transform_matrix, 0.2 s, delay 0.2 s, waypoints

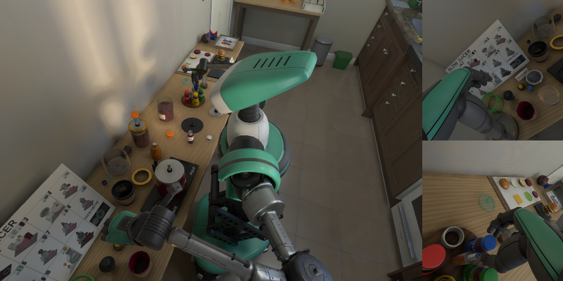R 285 -671 96, 0 0 -100, 35 -94 0, 37, tips 15 21 125, 24 73 125, 6 73 126, -10 40 60, -22 40 54. L 345 391 355, 0 0 -100, -94 34 0, 96, tips 15 12 123, 21 -106 124, 4 -106 125, -13 -107 122, -28 -104 102. Base. Camera 165 607 996, 0 -66 -75, -100 -5 6
right matrix: 0.936 0.353 -0.003 0.285 0.353 -0.936 -0.002 -0.671 -0.004 0.000 -1.000 0.096; gripper: 0.037; thumb: 0.015 0.021 0.125; index: 0.024 0.073 0.125; middle: 0.006 0.073 0.126; ring: -0.010 0.040 0.060; little: -0.022 0.040 0.054
left matrix: -0.339 -0.941 0.000 0.345 -0.941 0.339 -0.001 0.391 0.001 0.000 -1.000 0.355; gripper: 0.096; thumb: 0.015 0.012 0.123; index: 0.021 -0.106 0.124; middle: 0.004 -0.106 0.125; ring: -0.013 -0.107 0.122; little: -0.028 -0.104 0.102
base: 0.000 0.000 0.000

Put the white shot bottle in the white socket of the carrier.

right matrix: 0.936 0.353 -0.003 0.285 0.353 -0.936 -0.002 -0.671 -0.004 0.001 -1.000 0.116; gripper: 0.040; thumb: 0.015 0.020 0.125; index: 0.024 0.074 0.125; middle: 0.006 0.073 0.125; ring: -0.010 0.040 0.063; little: -0.021 0.039 0.059
left matrix: -0.334 -0.942 0.002 0.345 -0.943 0.334 0.000 0.391 -0.001 -0.002 -1.000 0.354; middle: 0.004 -0.106 0.126
base: 0.000 -0.001 0.000
